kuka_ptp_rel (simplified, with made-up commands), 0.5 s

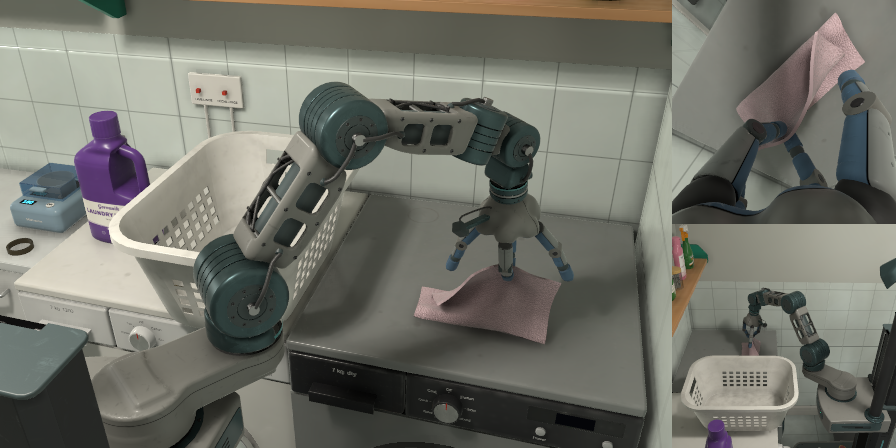R joints 38 11 30 83 -6 58 -44, 522 -448 111, 14 -7 -99, 99 1 14, 0, tips 0 -7 159, 98 0 155, 0 10 159, -98 0 156. Torso joints 579. Camera -529 -492 811, 81 28 -51, 31 -95 -3

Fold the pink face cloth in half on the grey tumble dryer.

PTP_REL {A1 -2.34, A2 -2.82, A3 5.34, A4 -5.81, A5 7.20, A6 2.76, A7 -1.90}
GRIP(0.6)
